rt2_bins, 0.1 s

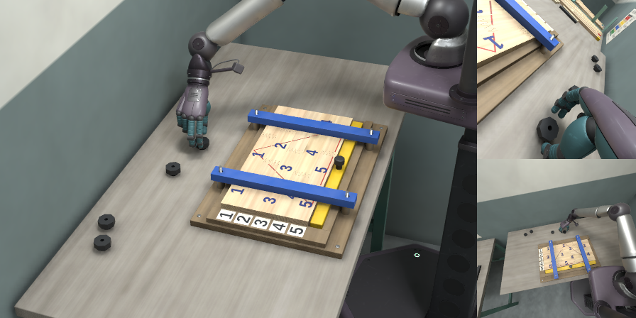R 576 313 26, 0 0 -100, -27 96 0, 50, tips 15 14 125, 24 79 125, 6 79 125, -10 40 66, -21 39 59. Base. Camera -345 1691 1148, 41 -70 -59, -87 -49 -2

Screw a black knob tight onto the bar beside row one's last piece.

0 128 127 125 128 128 128 122 128 128 128 128 128 128 128 128 128 128 128 128 128 128 128 128 128 128
